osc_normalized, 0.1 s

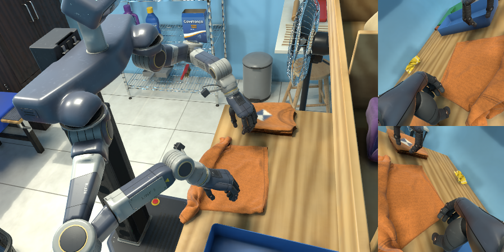R 418 -147 101, -1 0 -100, 81 59 -1, 35, tips 15 22 124, 21 72 125, 4 72 125, -12 72 122, -28 74 109. L 422 171 102, 0 0 -100, -82 57 0, 34, tips 15 -22 124, 21 -71 125, 4 -71 126, -13 -72 121, -28 -74 109. Base. Camera 605 -729 922, -30 70 -65, 95 30 -12

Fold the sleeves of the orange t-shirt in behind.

[0.057, 0.016, -0.002, -0.003, 0.003, 0.096, 0.28, 0.000, 0.000, 0.000, 0.000, 0.000, 0.000, 0.000, 0.000, 0.000, 0.000, 0.000, 0.000, 0.000, 0.000, 0.000, 0.047, -0.010, -0.003, 0.003, 0.003, -0.095, 0.29, 0.000, 0.000, 0.000, 0.000, 0.000, 0.000, 0.000, 0.000, 0.000, 0.000, 0.000, 0.000, 0.000, 0.000, 0.000, 0.000, 0.000, 0.000]
